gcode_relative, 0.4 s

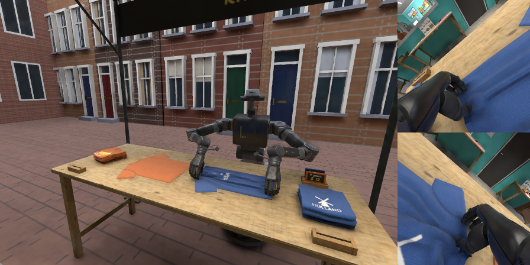R 644 -208 16, 0 0 -100, 100 0 0, 36, tips 15 23 124, 21 74 125, 4 74 125, -13 72 122, -28 74 109. L 646 206 16, 1 0 -100, -100 0 -1, 35, tips 14 -24 124, 21 -73 125, 4 -73 125, -13 -72 121, -28 -74 109. Base. Camera 1614 242 545, -88 -41 -22, -42 91 0

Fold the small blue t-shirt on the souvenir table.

T1 G91 G1 X0.0 Y0.0 Z0.0 A0.0 B0.0 C0.0 S0.0
T1 M100 (thumb) 4.7 47.7 -19.2
T1 M100 (index) -1.0 -27.4 -7.8
T1 M100 (middle) 0.0 -16.6 -4.0
T1 M100 (ring) 0.0 -1.6 0.0
T1 M100 (little) 0.9 -1.6 0.0
T2 G91 G1 X0.1 Y0.0 Z1.2 A0.0 B0.0 C0.0 S0.0
T2 M100 (thumb) 5.6 -46.3 -19.5
T2 M100 (index) -1.6 26.6 -7.7
T2 M100 (middle) 0.0 15.7 -3.9
T2 M100 (ring) 0.0 2.6 0.0
T2 M100 (little) -0.1 3.4 0.0
